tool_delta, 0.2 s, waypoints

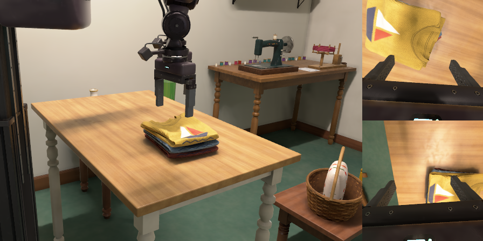R -7 250 863, 2 100 1, -66 1 75, 110. L -15 251 1095, -1 100 -2, -75 0 66, 110. Base. Camera 1211, 2 32 95, 100 -5 0

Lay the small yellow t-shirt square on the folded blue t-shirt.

R510493492499501496500 L502534493500500493500 B500500500
